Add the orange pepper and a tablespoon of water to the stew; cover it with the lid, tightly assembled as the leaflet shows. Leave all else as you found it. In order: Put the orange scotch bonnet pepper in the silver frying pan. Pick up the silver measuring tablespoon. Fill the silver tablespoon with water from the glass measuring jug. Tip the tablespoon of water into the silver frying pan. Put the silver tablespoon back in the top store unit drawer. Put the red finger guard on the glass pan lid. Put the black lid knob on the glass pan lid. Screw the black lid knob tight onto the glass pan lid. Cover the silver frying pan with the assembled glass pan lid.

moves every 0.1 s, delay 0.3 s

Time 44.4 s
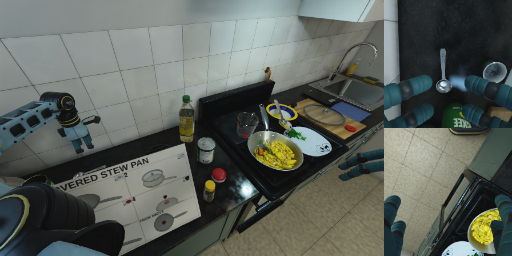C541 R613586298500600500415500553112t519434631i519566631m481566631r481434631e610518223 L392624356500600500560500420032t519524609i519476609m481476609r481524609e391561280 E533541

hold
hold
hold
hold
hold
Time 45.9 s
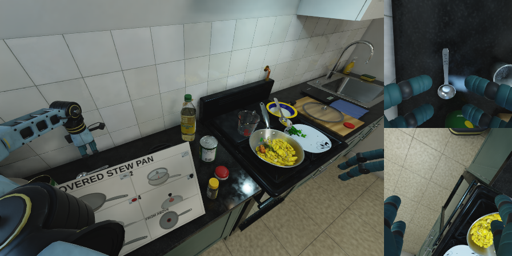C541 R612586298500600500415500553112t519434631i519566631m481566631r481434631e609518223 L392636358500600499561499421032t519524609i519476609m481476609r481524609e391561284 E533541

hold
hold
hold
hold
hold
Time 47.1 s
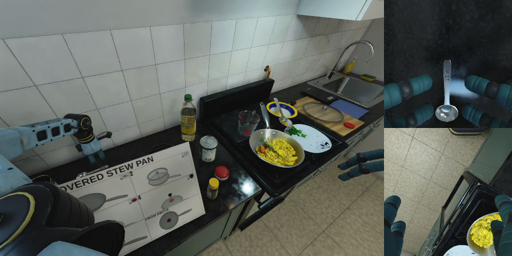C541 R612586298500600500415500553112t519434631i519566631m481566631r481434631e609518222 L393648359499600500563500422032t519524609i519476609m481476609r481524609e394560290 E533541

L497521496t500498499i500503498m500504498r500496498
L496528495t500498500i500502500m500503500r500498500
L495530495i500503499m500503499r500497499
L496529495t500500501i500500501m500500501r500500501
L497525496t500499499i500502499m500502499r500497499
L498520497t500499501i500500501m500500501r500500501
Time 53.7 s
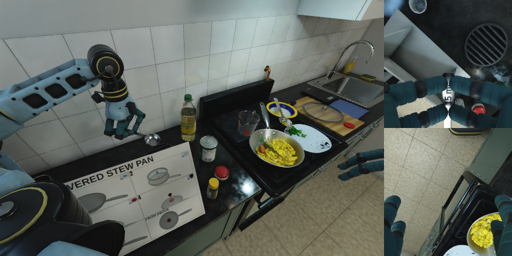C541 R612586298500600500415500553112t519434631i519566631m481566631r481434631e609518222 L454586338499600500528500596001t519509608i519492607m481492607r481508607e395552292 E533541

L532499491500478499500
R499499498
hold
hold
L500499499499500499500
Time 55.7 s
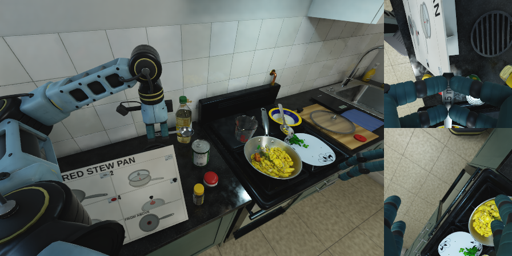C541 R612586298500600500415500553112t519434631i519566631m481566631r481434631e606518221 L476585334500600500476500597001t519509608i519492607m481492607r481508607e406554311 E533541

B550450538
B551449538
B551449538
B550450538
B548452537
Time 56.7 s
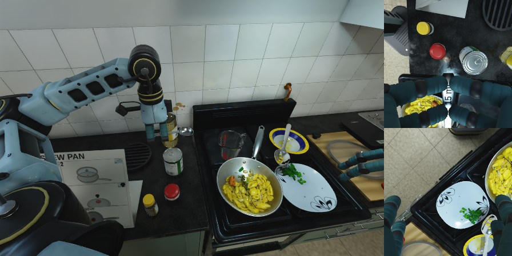C541 R612586298500600500415500553112t519434631i519566631m481566631r481434631e605518220 L476585334500600500476500597001t519509608i519492607m481492607r481508607e404553310 E533541

B526473520
B521478516
B515484512
B509490507
hold
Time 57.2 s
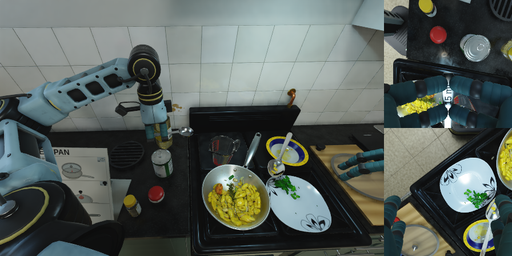C541 R612586298500600500415500553112t519434631i519566631m481566631r481434631e606518221 L475585334500600500476500597001t519509608i519492607m481492607r481508607e405553309 E533541

hold
hold
hold
hold
hold
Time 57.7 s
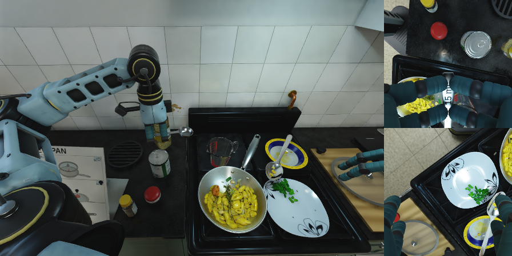C541 R612586298500600500415500553112t519434631i519566631m481566631r481434631e609518222 L475585334500600500476500597001t519509608i519492607m481492607r481508607e407553309 E533541

hold
hold
hold
hold
hold
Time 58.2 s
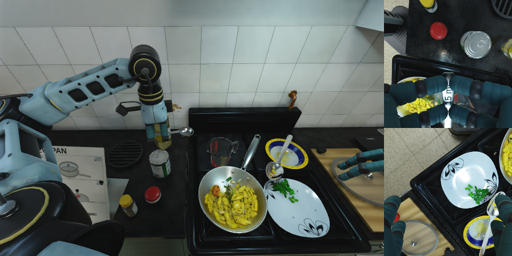C541 R612586298500600500415500553112t519434631i519566631m481566631r481434631e609518222 L476585334500600500476500597001t519509608i519492607m481492607r481508607e407553309 E533541

hold
hold
R496502500501500501500
R486509506502498504500
R471519514505497509500
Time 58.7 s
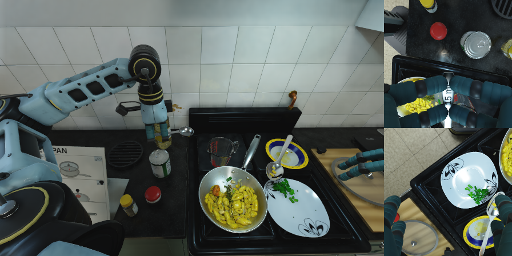C541 R612586298500600500415500553112t519434631i519566631m481566631r481434631e609518222 L476585334500600500476500597001t519509608i519492607m481492607r481508607e407553309 E533541

R454530522508496515500
R434539529510496522500
R415544532513496529500
R397542533515499536500e511547522
R383535531516503542500e511556521
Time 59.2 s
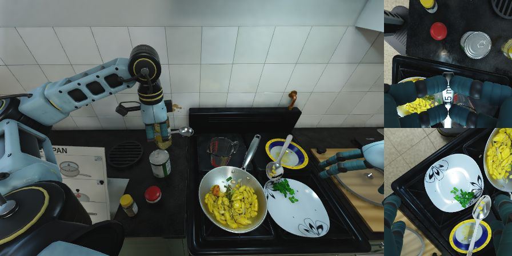C541 R599594305486599506414485549112t519434631i519566631m481566631r481434631e610523227 L476585334500600500476500597001t519509608i519492607m481492607r481508607e407553310 E533541

R376522529515509548500e510565518
R376507526513515553500e507573515
R386491524510523556500e503579510
R405479523506530558500e499584503
R430471524501536558500
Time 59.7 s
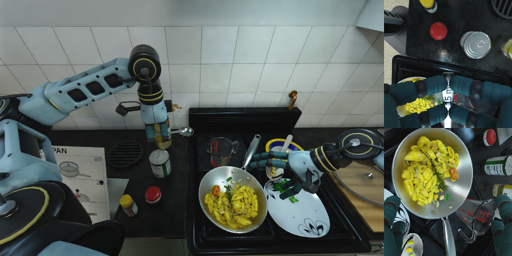C541 R556607317441578522435438545112t519434631i519566631m481566631r481434631e612538234 L476585334500600500476500597001t519509608i519492607m481492607r481508607e407553309 E533541

R458470524495541557500
R485477523488544554500
R508489520482545550500
R525505515478544545500
R536519508475542540500e474569465
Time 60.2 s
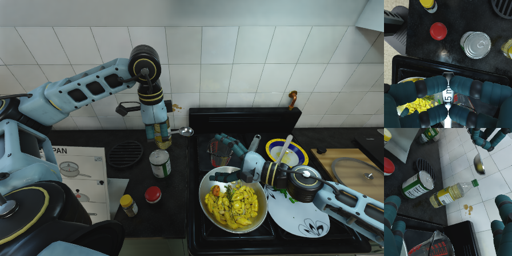C541 R522598327420519557519418554112t519434631i519566631m481566631r481434631e612569237 L476585334500600500476500597001t519509608i519492607m481492607r481508607e407553309 E533541

R541531500473539535500e472561463
R541539492473534530500e472552463
R536542486474529525500e475541467
R530539483477524520500e478531471
R523533484482519514500e482523478
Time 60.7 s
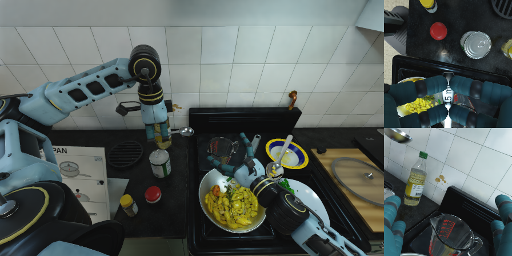C541 R535603333462512592588473539112t519434631i519566631m481566631r481434631e603600222 L476585334500600500476500597001t519509608i519492607m481492607r481508607e407553309 E533541

R516524486487513510500e487515484
R510515491492508505500e492509491
hold
hold
hold
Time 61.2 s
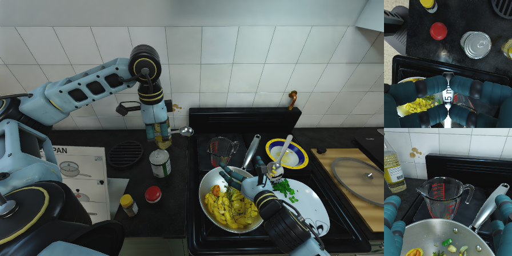C541 R544616329481529594598498521112t519434631i519566631m481566631r481434631e597608214 L476585334500600500476500597001t519509608i519492607m481492607r481508607e407553310 E533541

hold
hold
hold
R500499497
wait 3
R501499498
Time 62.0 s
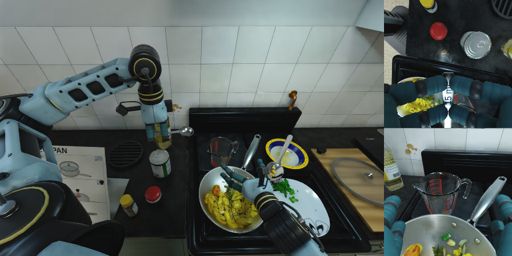C541 R545617328483531593598500518112t519434631i519566631m481566631r481434631e596610213 L476585334500600500476500597001t519509608i519492607m481492607r481508607e407553310 E533541

Rt500495498i500505498m500505498r500495498
Rt500486493i500515493m500515493r500486493
Rt500477486i500523486m500523486r500477486
Rt500477484i500524484m500524484r500476484
Ri500517487m500517487r500483487
hold
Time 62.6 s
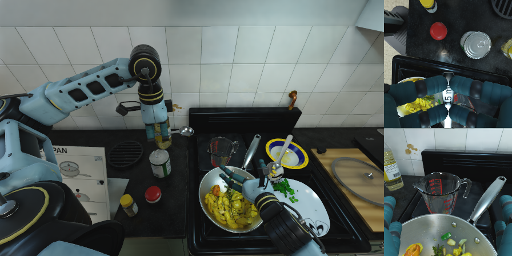C541 R545617328483531593598500518112t519425627i519574628m481574628r481427628e596610213 L476585334500600500476500597001t519509608i519492607m481492607r481508607e407553310 E533541

hold
Rt500499499
R500500499t500506504i500494504m500494504r500506504
R497502504t500513508i500487508m500487508r500513508
R494506511500499501500t500513509r500513509
R491510520t500513508i500489506m500489506r500513508
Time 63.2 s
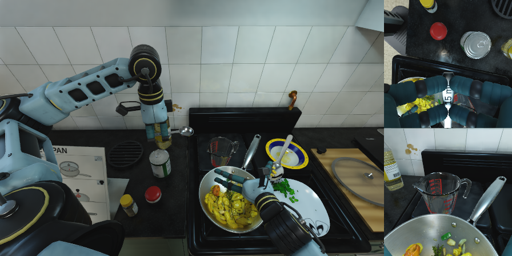C541 R545617328483531593598500518112t519406613i519594613m481594613r481407614e596610213 L476585334500600500476500597001t519509608i519492607m481492607r481508607e407553310 E533541

R488513526500498501500t500512508i500489507m500489507r500512508 L500501498
R487515529500498500500t500507504i500488507m500488507r500507504 L501507496500500499500
R486516530501498500500t500505503i500495503m500495503r500506503 L502515493
R487516530501498500500i500495503m500495503r500504502 L504525489501500497500
R488516529t500502501i500498501m500498501r500504502e483497527 L505534486501500497500
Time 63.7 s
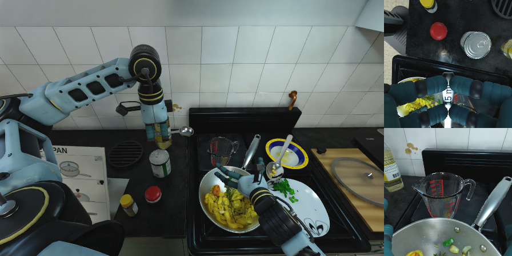C541 R542620334482531593598500519112t519424625i519579623m481579623r481423625e593611218 L476585334500600500476500597001t519509608i519492607m481492607r481508607e407554310 E533541

R490516527500499500500t500508503i500488505m500488505r500513505e484495526 L505539485501500496500
R492516527500499500500t500502501i500498501m500498501r500502501e484495525 L505541485501500496500
R493517526t500507503i500490504m500490504r500509504 L505541485502500496500
R494516525t500496499i500504499m500504499r500494498 L505541484502500495500
R495516524 L505541484
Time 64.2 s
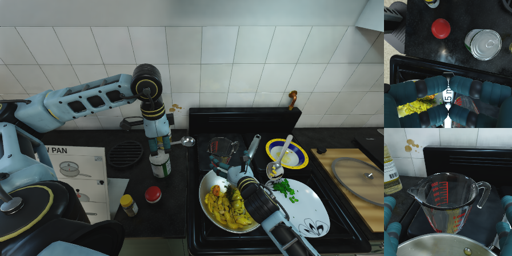C541 R537627347479530593598500522112t519430629i519570628m481570628r481431629e585611228 L478596331503600501476500597000t519508607i519492607m481493607r481508607e405554306 E533541

R495516524t500495498i500506498m500506498 L506541484501500495500
R496514521 L507539486501501496500
R496511516 L509537488501501496500
R498507509 L512533490501500497500
Rt500506502i500494502m500494502r500506502 L515529493501500497500
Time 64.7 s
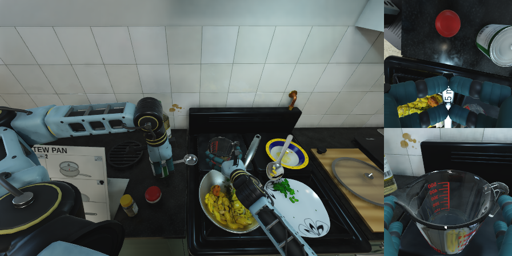C541 R534634358478530593597500522112t519430629i519569629m481569629r481430629e577609237 L480613325508600503476499597000t519508607i519492607m481493607r481508607e402556303 E533541

Rt500513502i500487502m500487502r500512502 L517524496
R500499499t500511502i500488502m500488502r500511502 L519520499
Rt500502501i500503499m500488501r500512501 L520516501
Rm500487500r500513500 L521514502
Rt500514503i500480505m500486503r500514503 L519511502
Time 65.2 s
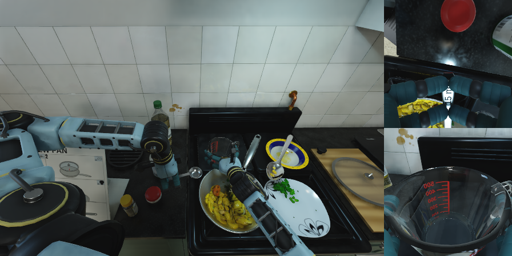C541 R533637362479530593597500522112t519434630i519567630m481566630r481434630e572608240 L485627322512599504476499597000t519508607i519493607m481493607r481508607e404559306 E533541

Rt500527504i500461506m500473503r500527503 L515508501
Rt500535502i500449502m500459500r500539500 L509504500
Rm500458498r500540498
Rm500458498
Rm500457498
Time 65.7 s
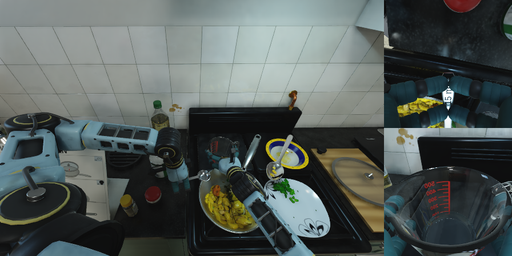C541 R533637362479530593597500522110t518438631i519565630m481555632r481447632e572608240 L493633324513599504476499597000t519508607i519493607m481493607r481508607e411565312 E533541

hold
hold
hold
hold
hold
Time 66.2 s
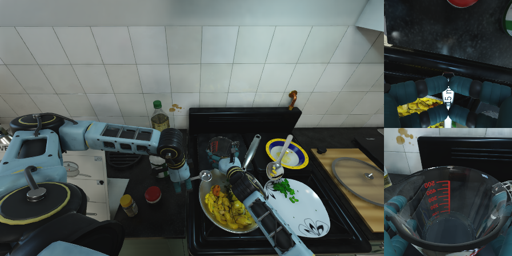C541 R533637362479531593597500522107t518440630i519564630m481555632r481448632e572608240 L494634324513599504476499597000t519508607i519493607m481493607r481508607e412565313 E533541

L500500498
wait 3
R500491498
R500483498 L500499499
R501472498
R502464496501500499500
R508459490502500497500e524490499
R514458483504500493500e530491494
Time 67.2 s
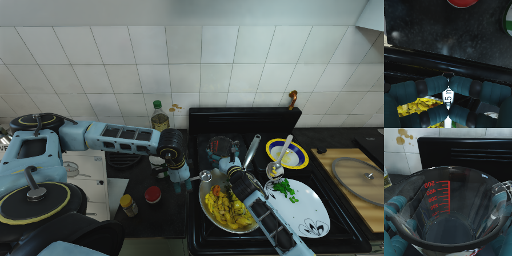C541 R533635362479531593597500522107t518440630i519564630m481555632r481448632e573607240 L494634323513599504477499597000t519508607i519493607m481493607r481508607e412565312 E533541

R523462475505500489500
R529467469507500486500
R533472465508500484500 L504500499
R532475465509500482500 L508502499
R526480468509500481500 L513504501501500499500
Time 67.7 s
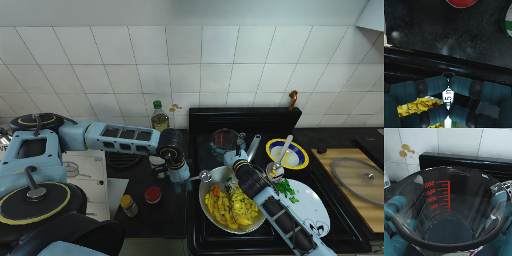C541 R537621358481529594597494522107t518440630i519564630m481554632r481448632e583604238 L494634323513599504477499597000t519508607i519493607m481493607r481508607e412565312 E533541

R518486474510500480500e517500477 L517506502
R509493480510500480500 L519506503
R501497485510500480500 L519507503e518507511
R495501489509500481500 L517506502500500499500e518504510
R492503491509500482500 L514504501e514505507
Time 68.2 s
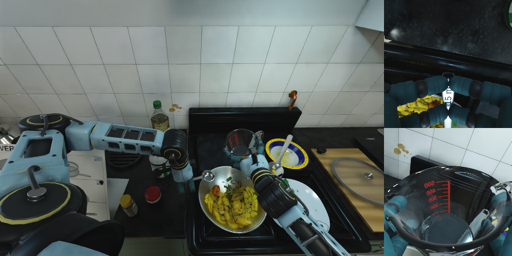C541 R548611346487522597593468520107t518440630i519564630m481554632r481448632e595605227 L497635325513599504477499597000t519508607i519493607m481493607r481508607e414567314 E533541

R491504493508500483500 L509502500e509502505
R491505494507500484500 Le504502502
R492505494507500486500 L502499499501500499500
R494506495506500487500
R495507495506500488500
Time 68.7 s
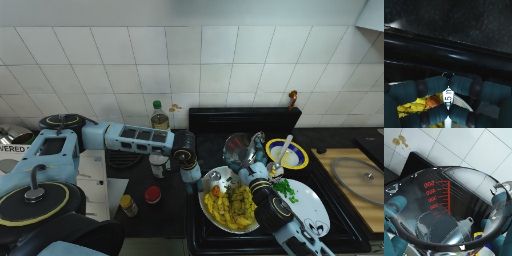C541 R547612342492512599580442514107t518440630i519564630m481554632r481448632e593608222 L503638326514599504477499597000t519508607i519493607m481493607r481508607e420569318 E533541

R496506496505500489500
R497506497505500490500
R498506497504500491500
R498506497504500492500
R498506497504500492500
